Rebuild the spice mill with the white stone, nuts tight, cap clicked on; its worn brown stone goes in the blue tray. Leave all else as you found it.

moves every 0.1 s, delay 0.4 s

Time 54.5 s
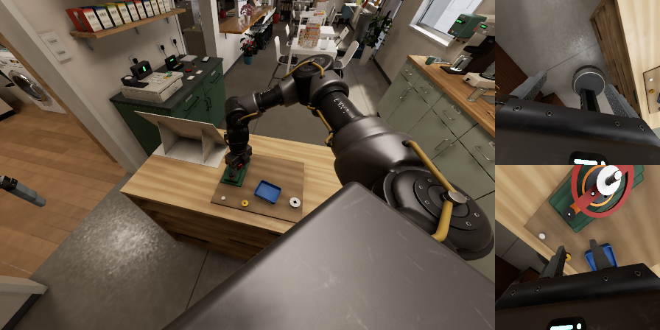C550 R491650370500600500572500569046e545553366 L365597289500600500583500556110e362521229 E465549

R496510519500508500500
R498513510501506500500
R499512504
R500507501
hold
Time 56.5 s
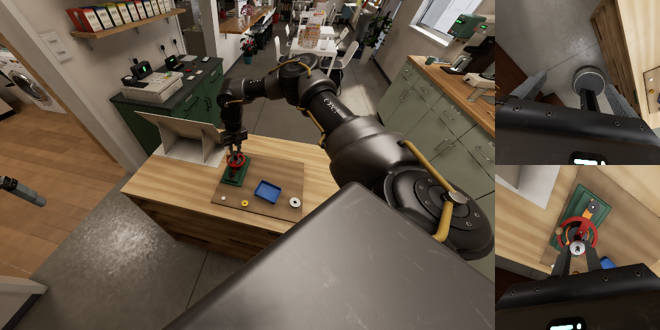C550 R487646390500600500589500547027e537552365 L365597289500600500583500556110e362521229 E465549

R519499495500502500500
R532509492500504500500
R542519490500506500500
R545526489499506500500
R546530488499506500500
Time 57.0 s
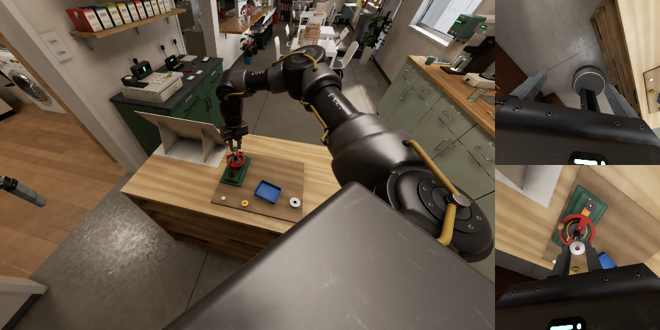C550 R490641389500600500589500546027e543549365 L366597289500600500583500556110e363521229 E465549

R543532488500507500500
R542533489500507500500
R538534490500506500500e531516494
R535534490500506500500e526516494
R529532492500505500500e521516494
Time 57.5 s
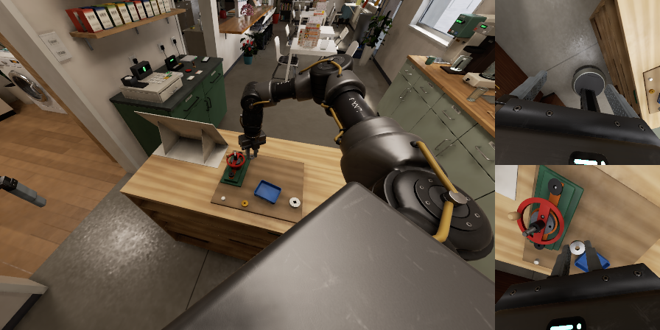C550 R511653383500600500593500536027e564557365 L365597289500600500583500556110e362521229 E465549

R523530494500504500500e515515495
R515526496500504500500
R509523498500503500500
R504517499
R501512499
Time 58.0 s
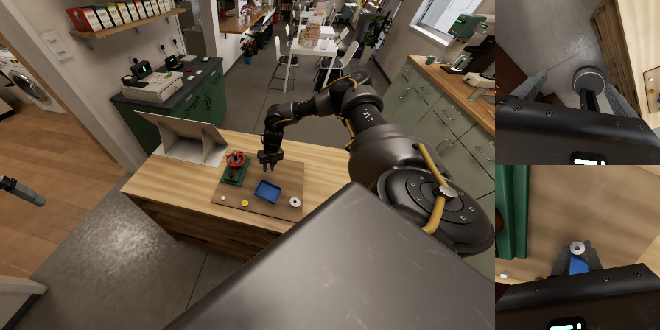C550 R530671378500600500597500526027e577566362 L365597289500600500583500556110e362521229 E465549

R500507500
hold
hold
hold
R500500500500500500515
